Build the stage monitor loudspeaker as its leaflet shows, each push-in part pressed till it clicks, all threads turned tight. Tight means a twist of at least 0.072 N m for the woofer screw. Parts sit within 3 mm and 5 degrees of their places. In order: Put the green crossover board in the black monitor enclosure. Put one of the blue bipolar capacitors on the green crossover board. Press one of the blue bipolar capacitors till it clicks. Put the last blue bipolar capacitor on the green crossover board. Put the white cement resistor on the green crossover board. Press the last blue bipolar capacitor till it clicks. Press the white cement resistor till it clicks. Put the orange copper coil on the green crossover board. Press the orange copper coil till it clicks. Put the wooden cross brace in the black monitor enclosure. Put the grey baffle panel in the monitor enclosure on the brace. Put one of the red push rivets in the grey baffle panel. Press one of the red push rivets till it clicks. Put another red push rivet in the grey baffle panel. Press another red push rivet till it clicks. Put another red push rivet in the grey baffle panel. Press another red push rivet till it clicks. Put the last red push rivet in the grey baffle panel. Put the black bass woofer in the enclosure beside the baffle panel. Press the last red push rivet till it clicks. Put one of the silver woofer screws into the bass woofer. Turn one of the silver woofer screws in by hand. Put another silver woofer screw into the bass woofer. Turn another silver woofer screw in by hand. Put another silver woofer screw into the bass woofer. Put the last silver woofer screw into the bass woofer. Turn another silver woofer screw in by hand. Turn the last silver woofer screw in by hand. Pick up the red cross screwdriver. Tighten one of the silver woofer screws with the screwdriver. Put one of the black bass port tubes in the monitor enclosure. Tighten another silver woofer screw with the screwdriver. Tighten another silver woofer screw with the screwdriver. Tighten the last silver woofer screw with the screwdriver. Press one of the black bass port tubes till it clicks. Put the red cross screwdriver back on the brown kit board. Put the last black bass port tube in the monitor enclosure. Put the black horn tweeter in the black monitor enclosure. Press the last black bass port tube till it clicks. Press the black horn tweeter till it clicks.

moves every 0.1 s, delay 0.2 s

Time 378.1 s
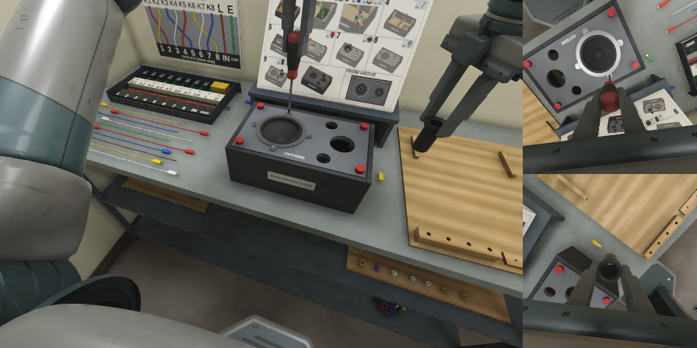C550 R587576342500600500519500402040e633499271 L519558385500600500422500563028e444516354

L499500499500497500500e502493498
L499499499500492500500e500487495
L499495499500491500500
L499491498
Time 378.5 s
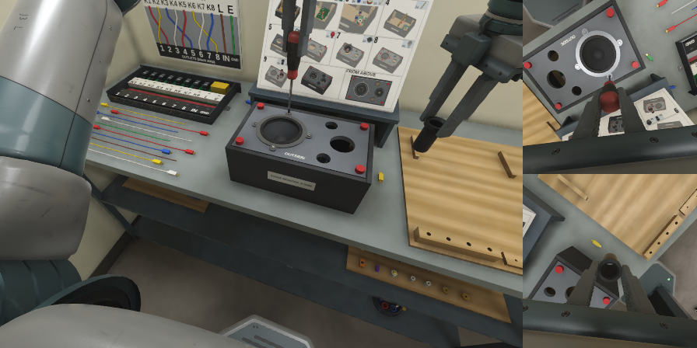C550 R587576342500600500519500402040e633499271 L519558385500600500422500562028e444516354

hold
L500494498
hold
hold
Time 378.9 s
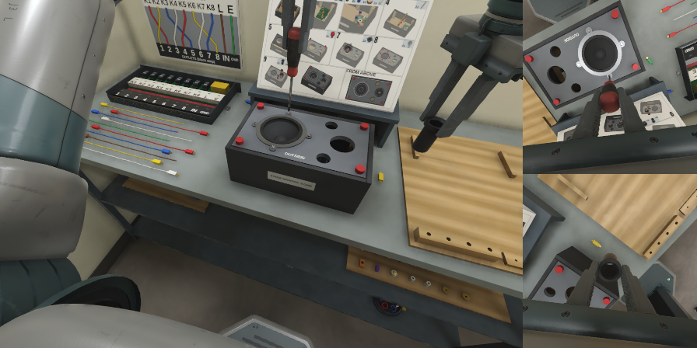C550 R587576342500600500519500402040e633499271 L519556385500600500418500557028e444512352

hold
L498490497500492500500
L497482492500484500500e500487494
L491481475500478500500e487475488
L485486456500476500500e474473486
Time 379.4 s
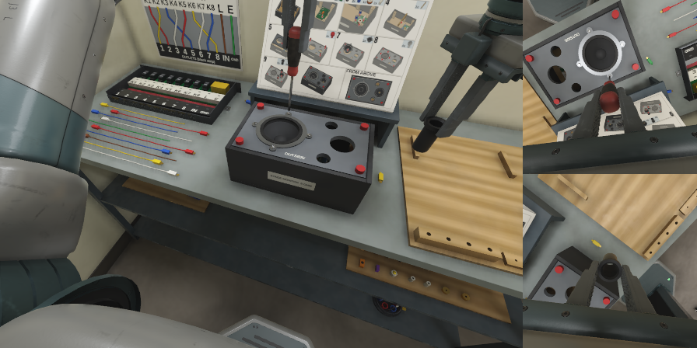C550 R587576342500600500519500402040e633499271 L519556385500600500417500555028e444511352

L480493443500476500500e465478486
L478497438500476500500e465485488
L478500438499476500500e468488488
L479503441499476500500e472489488
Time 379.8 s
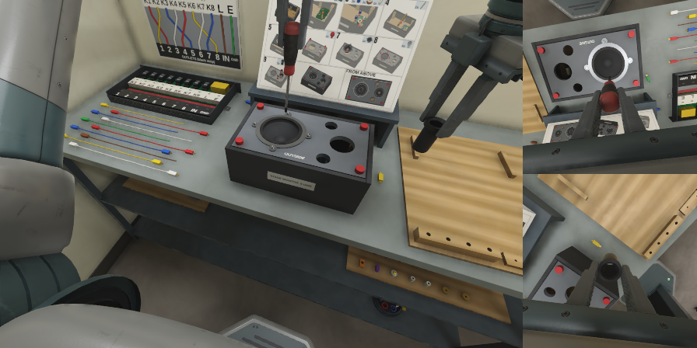C550 R587576342500600500519500402040e633499271 L515551373500600501405500530028e436503348

L485510457499476500500e481494492
L492516476499474500500e490498497
L497514491499463500500e497496497
L500508498499451500500e500490494
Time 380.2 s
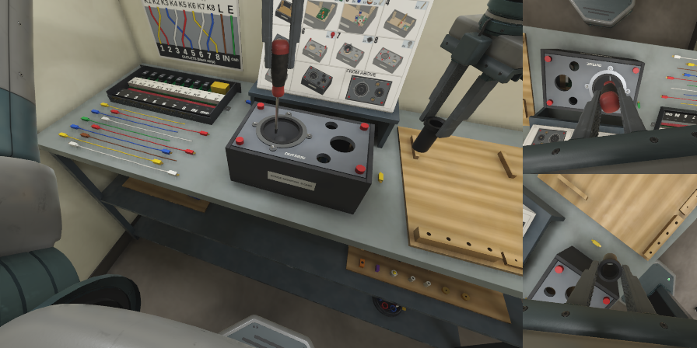C550 R587576342500600500519500402040e633499271 L509552354500600501400500501028e425498343

L500501499499442500500e501490493
L500498498500440500500
L499498498500439500500
L499498499500438500500e503482489
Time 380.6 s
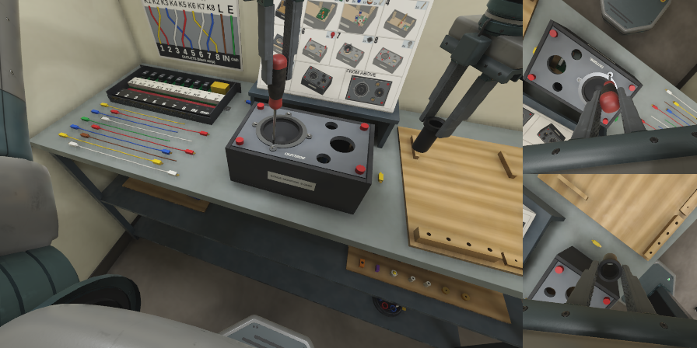C550 R587576342500600500519500402040e633499271 L508556352500600500413500450028e424495341

L499499499500437500500
L500499499500437500500e505478485
L500499499500437500500
L500499499500437500500e507478483
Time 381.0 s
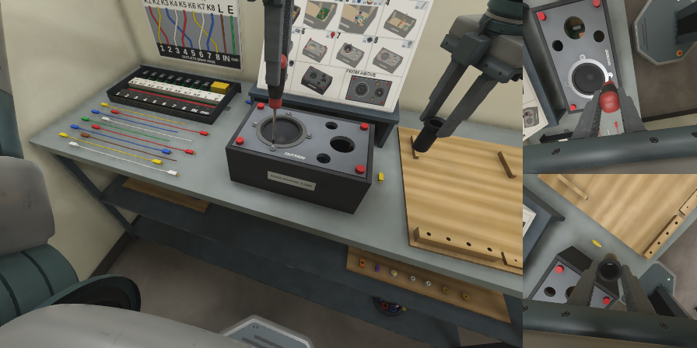C550 R587576343500600500519500402040e633499271 L508556352500600500471500404028e424490337

L500498499500437500500
L499498499500437500500e509478481
L499499499500437500500
L499499499500437500500e512477479
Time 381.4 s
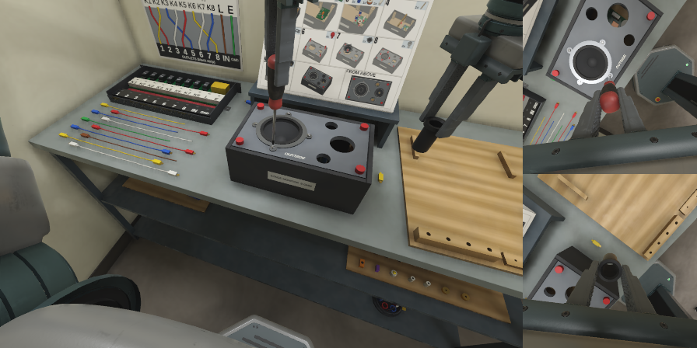C550 R587576342500600500519500402040e633499271 L508556352500600500546499411028e426482331

L500499499500438500500
L500498499500439500500e511485487
L500498499500440500500e507494495
L499499499500440500500e503500501
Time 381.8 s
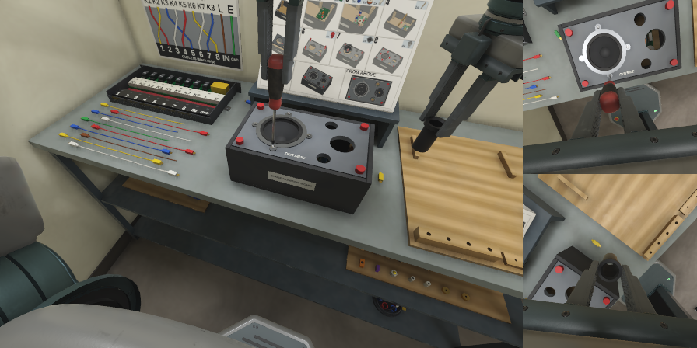C550 R587576343500600500519500402040e633499271 L508556352500600499591500460028e429474323

L499499499500440500500e502502503
L499499499500440500500e500505505
L499499499500440500500e502502502
L499499499500440500500e502501502
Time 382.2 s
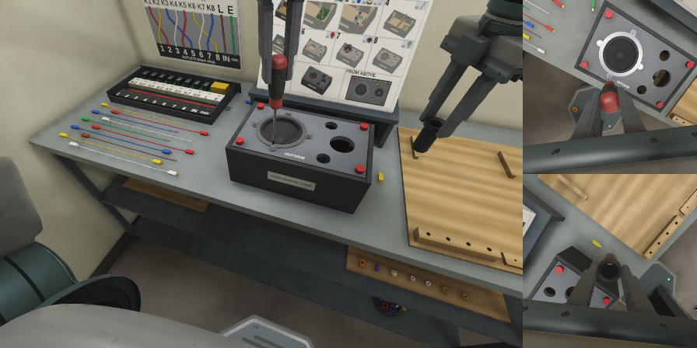C550 R587576343500600500520500402040e633499271 L508556352500600500592500540028e430472322

L499499499500450500500e503499500
L499499498500470500500
hold
hold
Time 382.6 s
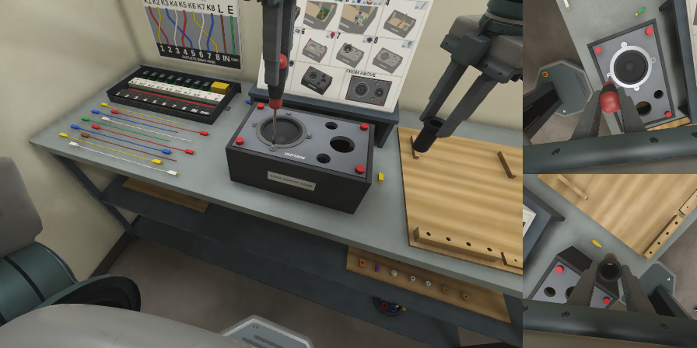C550 R587576343500600500519500402040e633499271 L508556352500600500543500590028e430472322

L500499499
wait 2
L499501500e500507508
L499504500e498510511
L499507500e498513514
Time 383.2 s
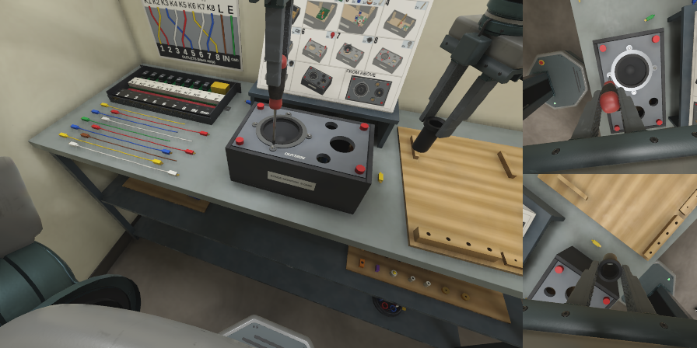C550 R587576343500600500519500402040e633499271 L508556352500600500534500594028e430472321

L500507500500512500500e497515516
L500504499500534500500e495520520
L500502499500554500500e493524523
L500502499500564499500
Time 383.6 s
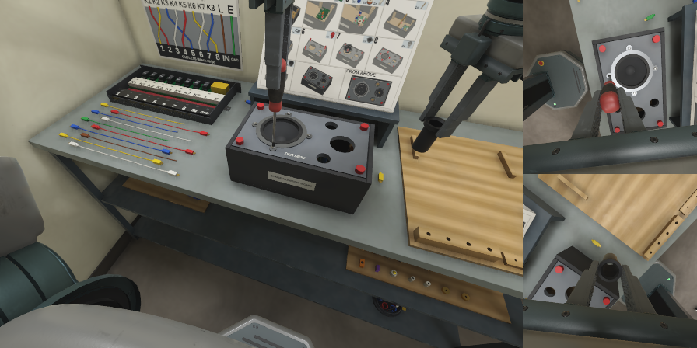C550 R587576343500600500519500402040e633499271 L508558352500600500536500593028e429475325

L500501499500567500500e494527523
L500501499500568499500
L500501499500568500500e497525519
L499501499500568500500
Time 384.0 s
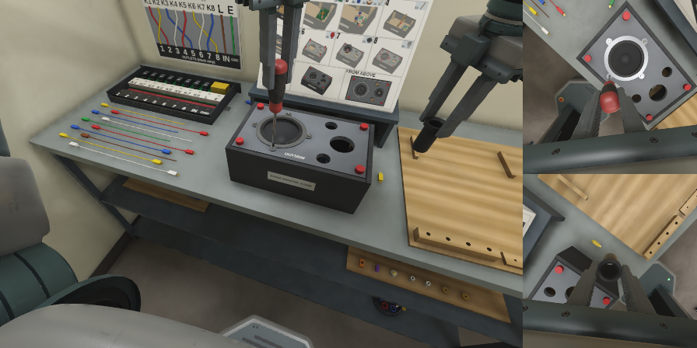C550 R587576343500600500519500402040e633499271 L508558352500600500588500548028e426483332

L499501499500568500500e499523517
L499501499500568500500
L499500499500567500500e500522515
L499500498500565500500e501516511
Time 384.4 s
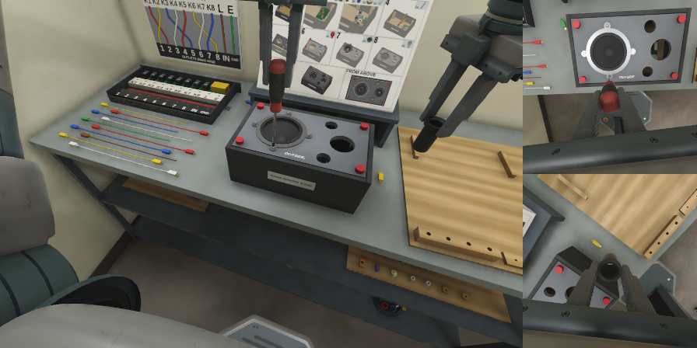C550 R587576343500600500519500402040e633499271 L509558352500600500595500468028e425491338

L499500498500564500500
L499500498501565500500e501516510
L499500498501566500500
L498500499500567500500e502520512
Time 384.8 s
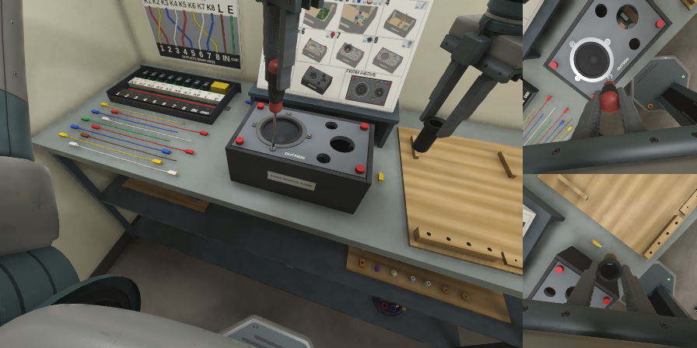C550 R587576343500600500519500402040e633499271 L509558351500600499543500410028e424498342

L498500500500567500500
L498500500500568500500e502520511
L498500499500568500500
L499500499501568500500
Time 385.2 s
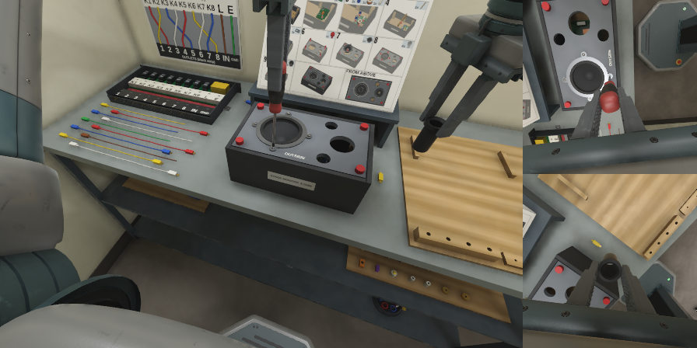C550 R587576343500600500519500402040e633499271 L508558351500600500464500407028e424504346

L499500499501567500500e506520510
L499500500501567500500
L499500500500567500500e506519509
L499500500500568500500
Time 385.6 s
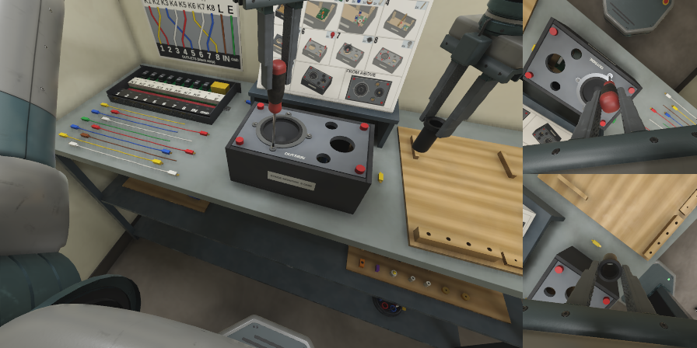C550 R587576342500600500519500402040e633499271 L508558351500600500407500463028e426511350

L499500500501568500500e506518508
L499500500501568500500
L499500500501559500500
L499500500500538500500
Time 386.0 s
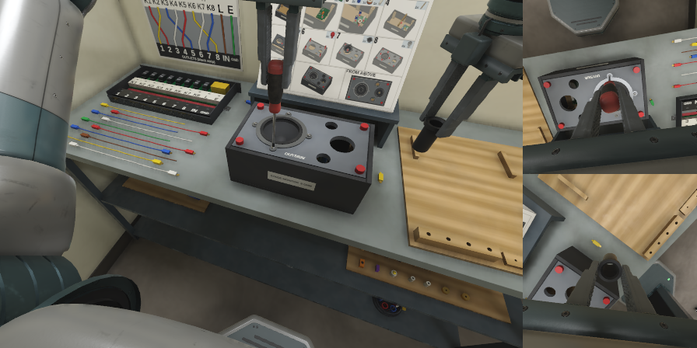C550 R587576343500600500519500402040e633499271 L508558351500600499410500544028e427518353

hold
hold
L500500499
hold
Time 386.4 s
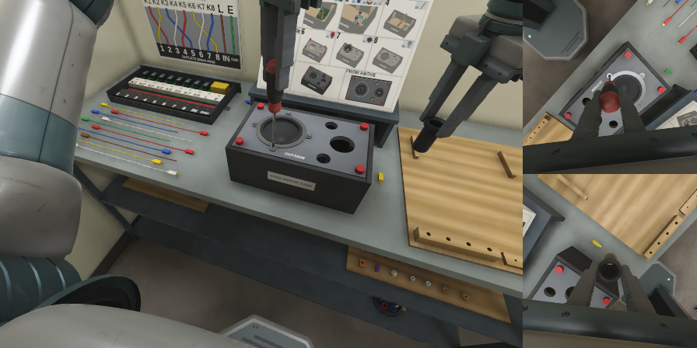C550 R587576342500600500519500402040e633499271 L508558352500600499444501583028e429522355

L500499499e502496499
L500495499e499491497
L499493499501491500500e498486495
L499493499501470500500e497484494
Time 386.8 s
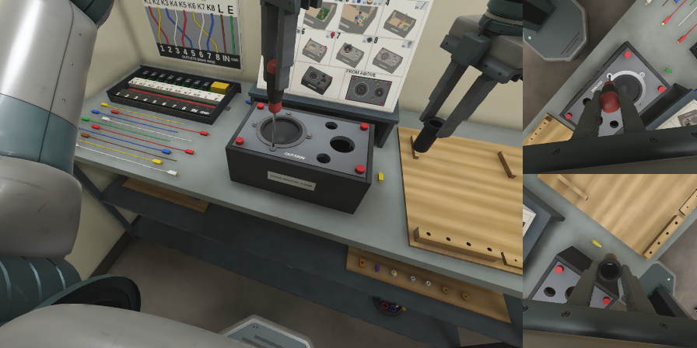C550 R587576342500600500519500402040e633499271 L508558352500600499445501584028e429522355

L499496498501450500500e495483493
L500498498500437500500e495483493
L500498498500433500500
L500498498500432500500e496483492
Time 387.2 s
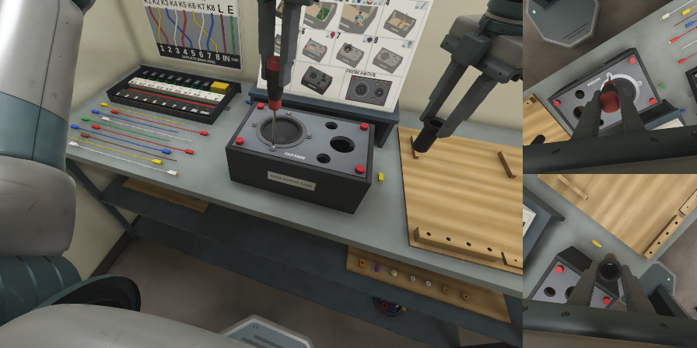C550 R587576342500600500519500402040e633499271 L508557352500600500418500557028e428516353

L500499498500433500500
L500499498500433500500e497482491
L500499498500433500500
L500499498500432500500e498480490
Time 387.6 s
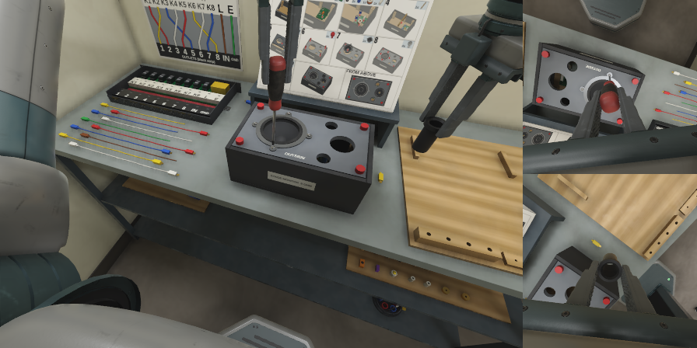C550 R587576342500600500519500402040e633499271 L508557351500600500402500478028e426510349

L500499499500432500500
L500498499500432500500e499480489
L500498499500432500500
L500499499500432500500e501480488
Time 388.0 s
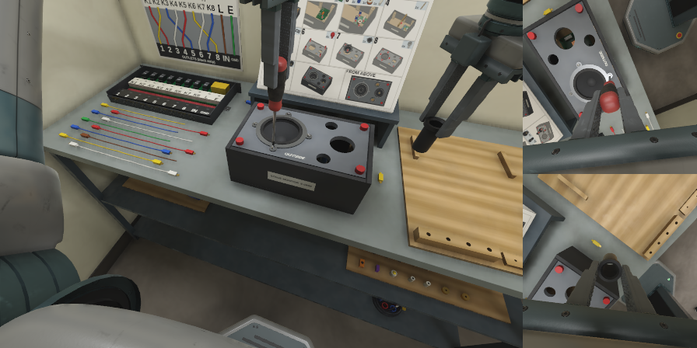C550 R587576342500600500519500402040e633499271 L508557351500600500450500413028e425503346

L500499499500433500500
L501499499500433500500e503479486
L500498499500433500500
L500498500500432500500e504478485
